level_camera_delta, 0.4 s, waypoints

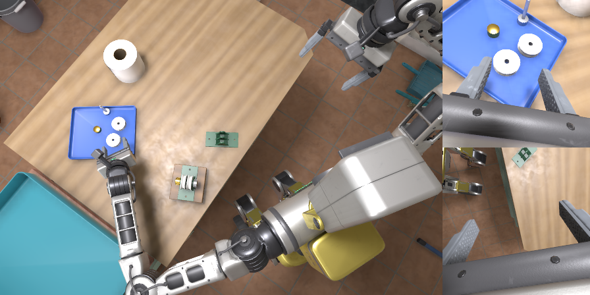R 229 557 291, -30 95 -7, -81 -22 55, 110. L -366 944 201, -35 62 70, 90 1 44, 64. Base. Camera 1026, 0 98 20, 100 0 0

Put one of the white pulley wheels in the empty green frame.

R500500500 L490518493500497499500 B500500500
